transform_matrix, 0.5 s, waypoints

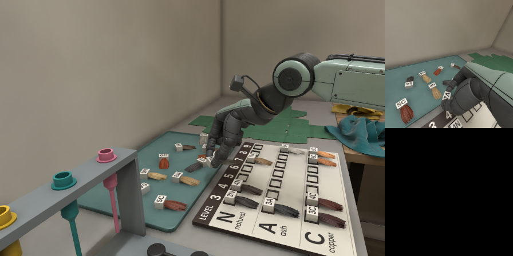R 516 274 884, 5 44 -90, 99 -11 0, 11, tips 19 35 149, 21 77 151, 8 54 76, -14 51 67. Base. Camera -6 514 1149, 89 -32 -32, -35 -94 -3
matrix: 0.102 0.993 0.051 0.516 0.891 -0.114 0.439 0.274 0.442 0.001 -0.897 0.884; gripper: 0.011; thumb: 0.019 0.035 0.149; index: 0.021 0.077 0.151; middle: 0.008 0.054 0.076; ring: -0.014 0.051 0.067
base: 0.000 0.000 0.000

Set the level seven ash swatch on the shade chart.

matrix: 0.523 0.813 0.255 0.521 0.733 -0.582 0.352 0.111 0.435 0.003 -0.901 0.877; gripper: 0.000; thumb: 0.022 0.052 0.144; index: 0.024 0.059 0.145; middle: 0.008 0.053 0.076; ring: -0.014 0.051 0.068
